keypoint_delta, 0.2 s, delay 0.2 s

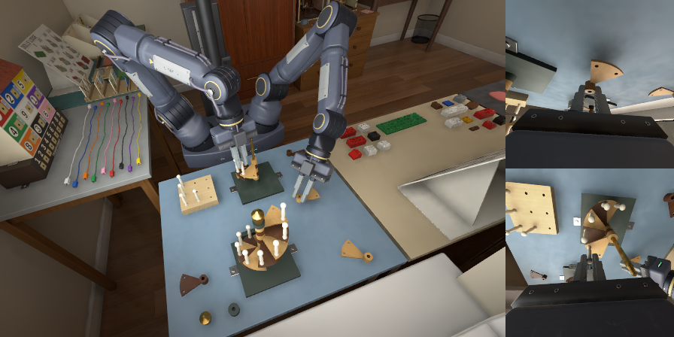R -75 471 477, 8 99 -14, 88 0 48, 9. L 90 582 426, -38 80 -46, 77 0 -64, 18. Base. Camera 1363, -7 72 69, 100 9 0

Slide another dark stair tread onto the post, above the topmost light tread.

R500500500508500504492500495 L500469500486500511513500488
